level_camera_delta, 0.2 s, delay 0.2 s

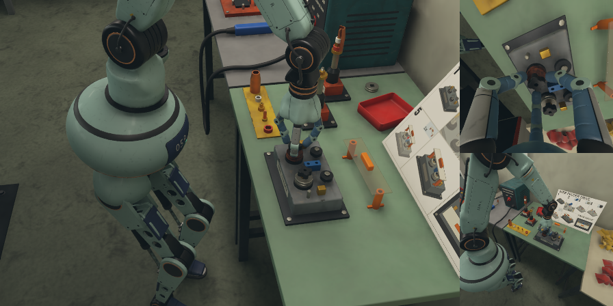R 154 730 817, 0 100 -1, 73 0 -68, 36, tips 0 -26 147, 22 13 146, -23 13 147. Base. Camera 828, 0 68 73, 100 0 0

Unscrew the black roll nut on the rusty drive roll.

R500500500500605499501t500500500i500500500m500500500
